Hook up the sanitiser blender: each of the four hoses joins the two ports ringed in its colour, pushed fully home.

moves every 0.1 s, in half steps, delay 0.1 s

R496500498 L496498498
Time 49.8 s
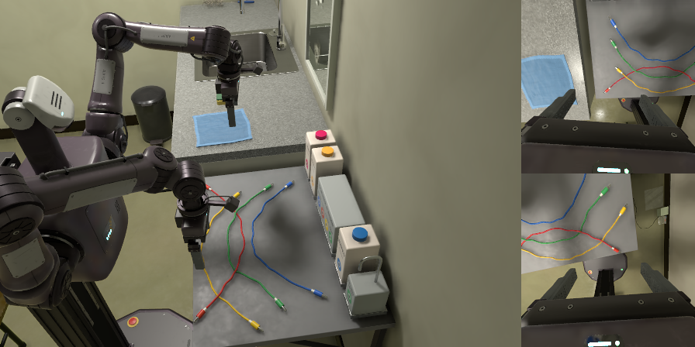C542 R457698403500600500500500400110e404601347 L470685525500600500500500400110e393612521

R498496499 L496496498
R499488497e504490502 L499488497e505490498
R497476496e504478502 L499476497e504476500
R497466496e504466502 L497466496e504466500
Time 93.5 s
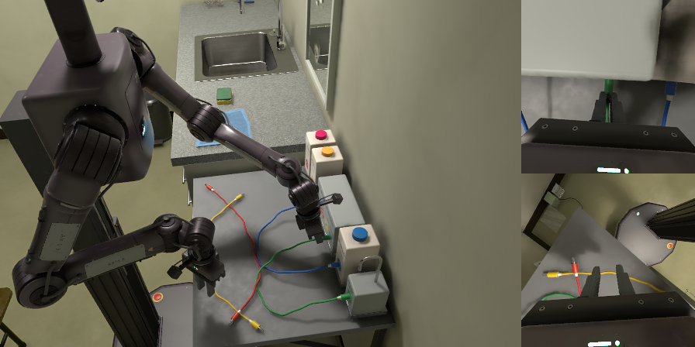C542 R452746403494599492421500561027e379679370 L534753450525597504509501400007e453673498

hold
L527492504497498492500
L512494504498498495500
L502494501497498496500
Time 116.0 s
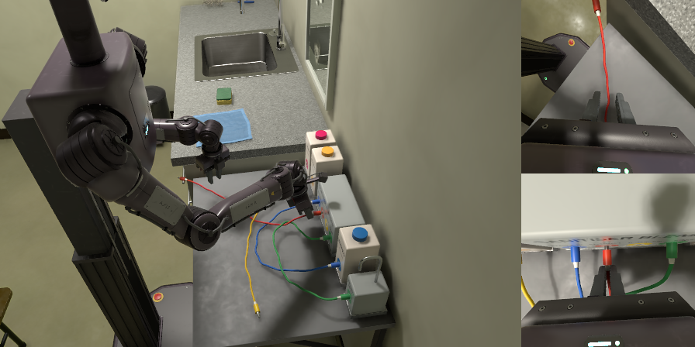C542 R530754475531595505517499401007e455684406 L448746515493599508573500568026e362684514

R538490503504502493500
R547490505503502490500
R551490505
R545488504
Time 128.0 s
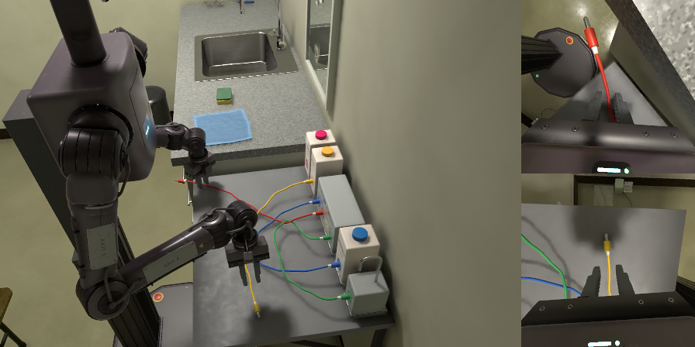C542 R483747409506597475403500474026e408688367 L434765528497600502563500578021e356678499

hold
hold
hold
hold
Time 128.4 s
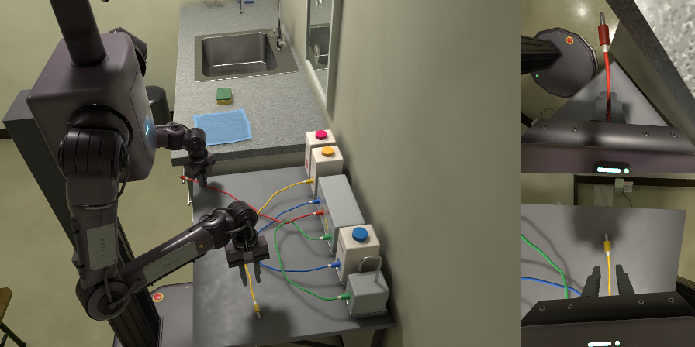C542 R483747409506597475403500474026e408688367 L434765528497600502563500578005e356678498

L497496501
L500490500
L504478493
L512468486500506500500
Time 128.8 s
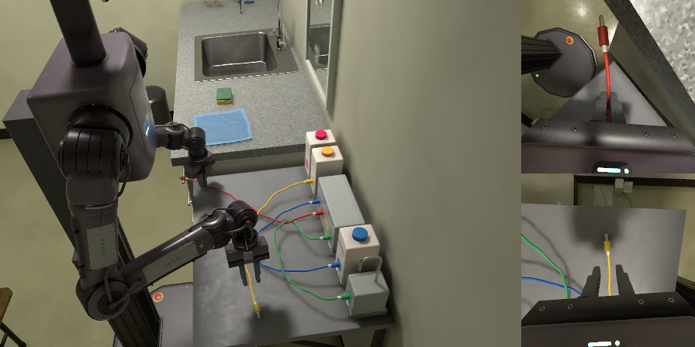C542 R483747409506597475403500474026e408688367 L434764528497600502563500578005e356678498

L523472471500528500500
L535480461500550500500
L537490458500562500500
L536498460498564499500
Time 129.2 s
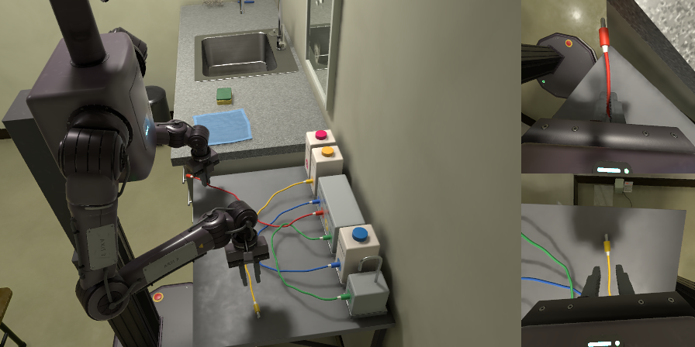C542 R483747409506597475403500474026e408688367 L439759522498600503577500564005e356679504

L535504461498562499500
L534508459500562500500
L533514461500562500500
L531518464500556500500e545520545
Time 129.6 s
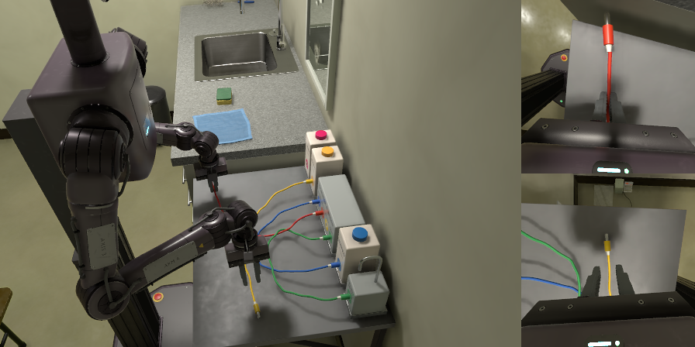C542 R483747409506597475403500474026e408688367 L447759513499600504598500520005e361682516

L523522471498540499500e539514537
L515522483498524499500e526508524
L506516492498510499500e513506509
L500508496e506504505
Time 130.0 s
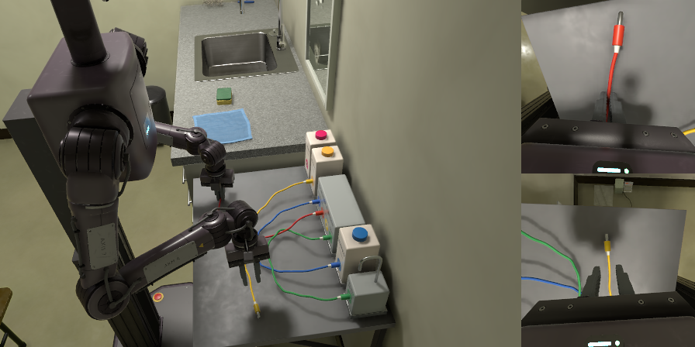C542 R483747409506597475403500474026e408688367 L453764507501600503599500488005e369685524

Le501500503
L498502499500500500500
hold
hold
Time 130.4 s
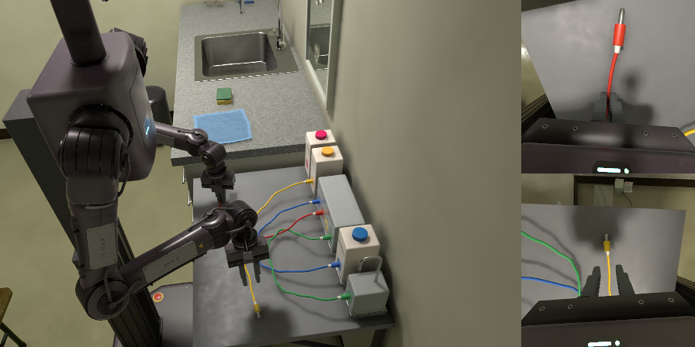C542 R483747409506597475403500474026e408688367 L453765507501600503599500487005e370686525

L499500502500500500515
hold
L499498502501498498500
hold
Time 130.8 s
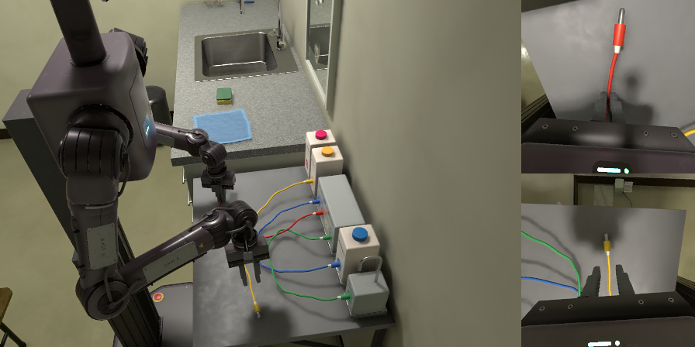C542 R483747409506597475403500474026e408688367 L453765507500600503599500487005e370686524

L500500504
L500500509
L503498521
L505498534
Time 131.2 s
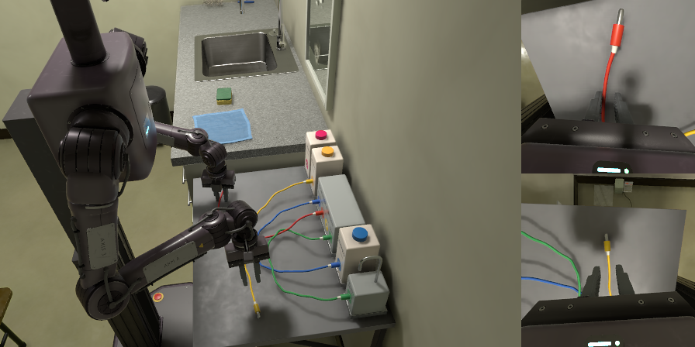C542 R483747409506597475403500474026e408688367 L453765508501600503599499488020e370686525

L510498547512502499500
L512498553524502496500
L512498553529502496500
L509498545526502497500
